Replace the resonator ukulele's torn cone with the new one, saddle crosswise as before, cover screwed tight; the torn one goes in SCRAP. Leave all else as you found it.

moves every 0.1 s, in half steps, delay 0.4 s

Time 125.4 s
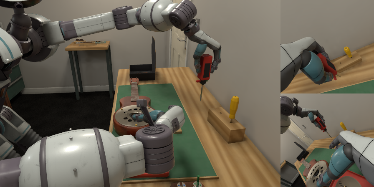C526 R511592398461534586591499542081t521489652i521626654m509554593e400572307 L575575462499600499402499481036t520474653i530418655m506417655e476529548

L531550498
L510532501
hold
hold
L499498498
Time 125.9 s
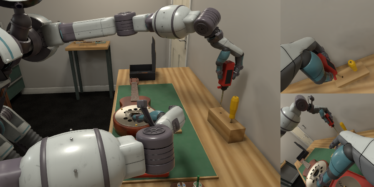C526 R511592398461534586591500542081t521489652i521626654m509554593e400573307 L595586462499600499402499481036t520474653i530418655m506417655e480537531

hold
L499504498t505473493
L498508501
L498510501
R498498501 L498508501
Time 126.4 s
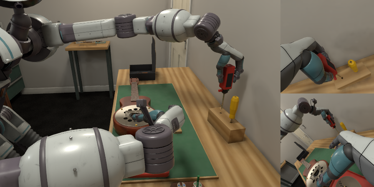C526 R510592398461534586591500542081t521489652i521626654m509554593e400573307 L595586462500600499402500481036t520474653i530418655m506417655e480538532

L498508501
L500510500
L500510500
L500510500
L500508500
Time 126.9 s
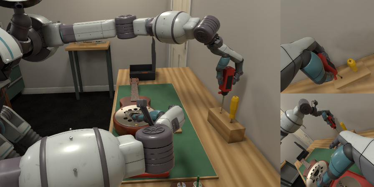C526 R510592398461534586591500542081t521489652i521626654m509554593e400573307 L595589462501600499402500481036t522474653i530417655m506417655e480539532

L498508501
L497508499
L500508500
L500508500
L500506500
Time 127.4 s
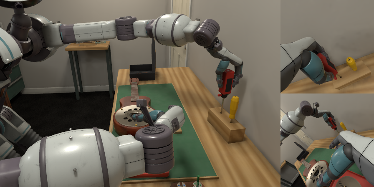C526 R510592398461534586591500542081t521489652i521626654m509554593e400573307 L595593462500600499402500481036t522474653i530417655m506417655e480541532

hold
hold
L497520499
L497542499e501516502
L500554500e499522503
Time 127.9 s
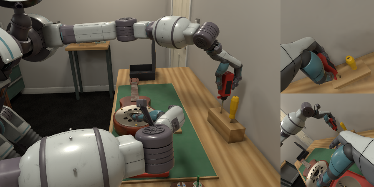C526 R510592398461534586591500542081t521489652i521626654m509554593e400573307 L595595462500600499402500481036t522474653i530417655m506417655e480542532

L503544501e500520500
L500526500
hold
hold
hold
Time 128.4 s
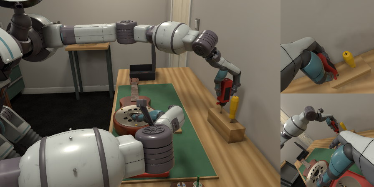C526 R510592398461534586591500542081t521489652i521626654m509554593e400573307 L595605462500600499402500481036t522474653i530417655m506417655e480547533

L500500500t503479496i500514496m500506498
Lt501493499i500505499m500502499
Lt500501500i500499500m500499500
L498498501
Li500499500m500499500
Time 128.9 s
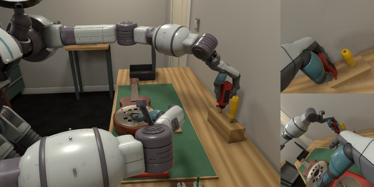C526 R510592398461534586591500542081t521489652i521626654m509554593e400573307 L595606462500600499402500481036t522474653i530417655m506417655e480547533

Lt500500499m500499500
Lt500502500i500497500m500497500
Lt500506500i500491500m500492500
Lt500508500i500488499m500489500
L500500500t500509500i500488500m500488500
Lt500508500i500491500m500489500
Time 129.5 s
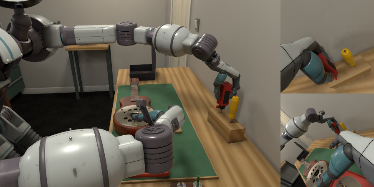C526 R510592398461534586591500542081t521489652i521626654m509554593e400573307 L595606462501600499402500481041t522476653i530415655m506415655e480547533

Lt500504500
Lt500501500
Lt500499500
L500496500
L500472500
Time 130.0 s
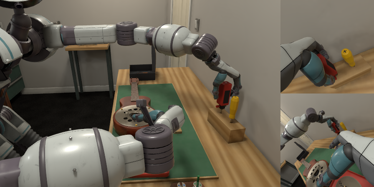C526 R510592398461534586591500542081t521489652i521626654m509554593e400573307 L595606462500600499402500481067t522487653i530400655m506399655e480547533

L500446500
L500422500
L498412501e496452500
L485416506e496450514
L466430517e493460541
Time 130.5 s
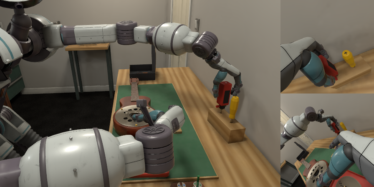C526 R510592398461534586591500542081t521489652i521626654m509554593e400573307 L595600462501600499402500481068t521487653i530398655m506397655e480545533

L443460530e488476573
L426486540e483484592
L416502543e477490598
L418498542
L427502534
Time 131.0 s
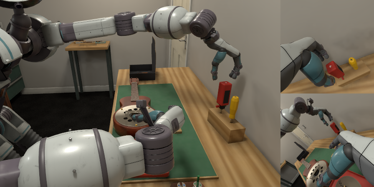C526 R510592398461534586591500542081t521489652i521626654m509554593e400573307 L585581466501600499402501481068t521487653i530398655m506397655e478534542

L446502526
L471504514
hold
L499504498
hold
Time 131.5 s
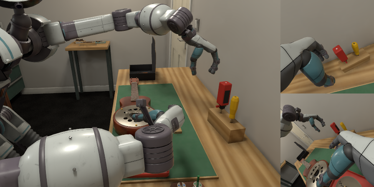C526 R510592398461534586591500542081t521489652i521626654m509554593e400573307 L568581475502600499402502481068t521487653i530398655m506397655e472533564

hold
hold
hold
hold
hold
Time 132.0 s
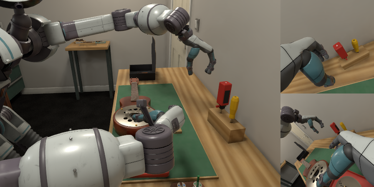C526 R510592398461534586591500542081t521489652i521626654m509554593e400573307 L566581476501600499402500481068t521487653i530398655m506397655e472533565

hold
hold
hold
hold
hold
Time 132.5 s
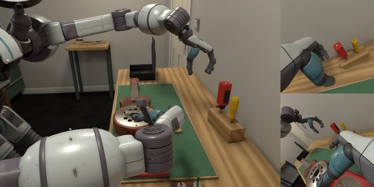C526 R510592398461534586591500542081t521489652i521626654m509554593e400573307 L566581476501600499402500481068t521487653i530398655m506397655e472533565

hold
hold
hold
hold
hold
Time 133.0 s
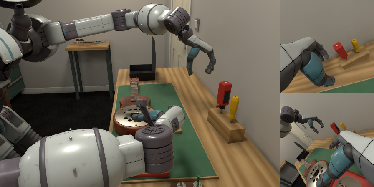C526 R510592398461534586591500542081t521489652i521626654m509554593e400573307 L566581476501600499402500481068t521487653i530398655m506397655e472533565

done
